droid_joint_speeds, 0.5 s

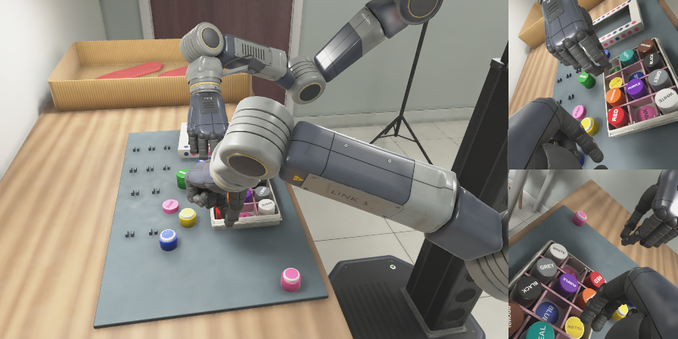R joints 4 53 -27 64 60 -93 -59, 542 2 74, -1 7 -100, 0 100 7, 14, tips 15 32 124, 23 61 125, 6 61 125, -10 40 66, -21 39 59. L joints 46 69 -68 75 91 -79 -49, 548 186 99, 1 -1 -100, -32 95 -1, 0, tips 15 -36 123, 16 -55 125, 6 -44 74, -10 -40 66, -21 -39 60. Torso joints 520. Base. Camera 591 648 513, -15 -80 -57, -99 17 3

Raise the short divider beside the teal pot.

[-0.01, -0.02, -0.01, -0.01, -0.01, 0.03, -0.01, 0.85, 0.000, 0.000, 0.000, 0.000, 0.000, 0.000, 0.000, 0.000, 0.000, 0.000, 0.000, 0.000, 0.000, 0.000, 0.000, 0.03, -0.01, 0.00, -0.02, 0.01, -0.04, -0.08, 0.99, 0.000, 0.000, 0.001, 0.000, -0.001, 0.001, 0.000, 0.000, 0.001, 0.000, 0.001, 0.001, 0.000, -0.002, 0.000, 0.000, 0.000, 0.000, 0.000]
